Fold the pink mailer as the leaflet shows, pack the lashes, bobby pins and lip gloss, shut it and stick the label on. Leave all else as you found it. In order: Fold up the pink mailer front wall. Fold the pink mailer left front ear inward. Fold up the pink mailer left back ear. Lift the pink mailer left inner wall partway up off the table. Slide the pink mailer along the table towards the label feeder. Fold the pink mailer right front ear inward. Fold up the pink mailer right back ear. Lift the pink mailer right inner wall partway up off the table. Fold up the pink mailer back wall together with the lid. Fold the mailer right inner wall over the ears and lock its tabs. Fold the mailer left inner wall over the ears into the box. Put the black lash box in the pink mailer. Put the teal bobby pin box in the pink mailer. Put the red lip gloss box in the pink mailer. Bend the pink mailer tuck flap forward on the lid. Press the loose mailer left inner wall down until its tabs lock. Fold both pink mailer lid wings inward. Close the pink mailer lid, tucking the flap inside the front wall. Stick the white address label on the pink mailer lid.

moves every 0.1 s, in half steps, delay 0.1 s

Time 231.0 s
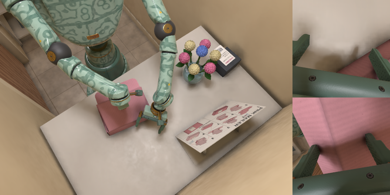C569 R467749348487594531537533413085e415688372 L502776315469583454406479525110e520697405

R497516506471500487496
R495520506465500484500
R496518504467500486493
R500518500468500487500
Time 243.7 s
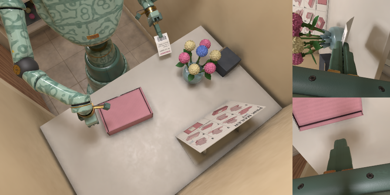C569 R440752321501600497540497408000e378700362 L519755436536541416487591538000e555687479

L445476400481522494500
L455474398483518495500
L462474394486514495500
L469472395487510496500e494516442
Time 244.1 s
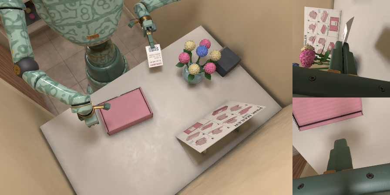C569 R440752321501600497540497408000e378700362 L508750415524529407495596528000e554693470

L472474398489506498500e492516438
L473474396491504497500
L475476395493500499500
L475478398496498499500
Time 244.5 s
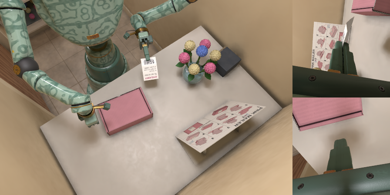C569 R440752321501600497540497408000e378700362 L502745393521521405498598521000e552697457

L472480398497496500500e475518430
L466484401500494500500e467522426
L461488401501490501500e456528427
L453498407506486503500e442538430
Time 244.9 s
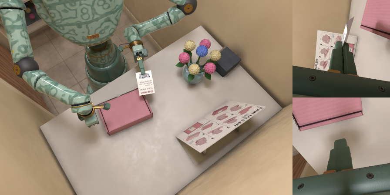C569 R440752321501600497540497408000e378700362 L496742372525519405498598519000e547701444

L443506414507484504500e428544433
L433516425509482505500e413552438
L424522435509480505500e399554444
L416530447510480507500e389552452
